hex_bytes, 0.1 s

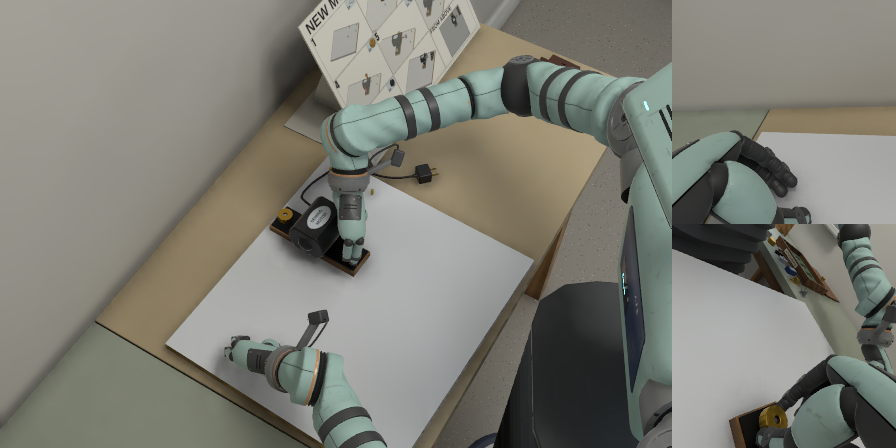R 28 1290 862, -1 100 -1, -5 -1 -100, 9, tips 14 25 105, 13 56 105, 6 37 63. L -122 1304 702, 0 78 63, 100 2 -3, 20, tips 12 -23 104, 17 -55 105, 3 -56 105. Base. Camera 1336, 0 82 58, 100 0 0

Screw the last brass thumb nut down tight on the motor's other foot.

800800800800800800DD57E776782C7E7891825800800800800800800800800800A2F800800800800800800800800800800800800
